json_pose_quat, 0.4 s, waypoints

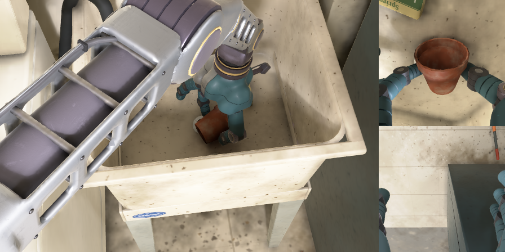R 651 46 265, 0 0 -100, 0 100 0, 202, tips 0 -119 232, 37 116 235, 0 116 235, -37 116 235. L 442 798 51, -14 -6 -99, 38 -93 0, 65, tips 0 48 232, 37 -125 232, 0 -45 234, -37 -125 232. Camera 332 169 1198, 3 48 -88, 99 -12 -3
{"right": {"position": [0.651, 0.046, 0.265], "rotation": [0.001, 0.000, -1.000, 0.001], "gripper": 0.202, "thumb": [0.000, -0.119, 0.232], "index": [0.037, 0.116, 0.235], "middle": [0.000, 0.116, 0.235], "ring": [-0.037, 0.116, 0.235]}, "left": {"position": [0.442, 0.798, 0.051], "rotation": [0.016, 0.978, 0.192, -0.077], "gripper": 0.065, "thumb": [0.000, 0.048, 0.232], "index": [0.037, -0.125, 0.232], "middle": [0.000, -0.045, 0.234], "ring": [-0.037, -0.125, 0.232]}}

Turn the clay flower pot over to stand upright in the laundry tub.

{"right": {"position": [0.651, 0.045, 0.265]}, "left": {"position": [0.479, 0.792, 0.078], "rotation": [-0.023, 0.973, 0.200, 0.116], "gripper": 0.050, "thumb": [0.000, 0.038, 0.230], "middle": [0.000, -0.031, 0.231]}}
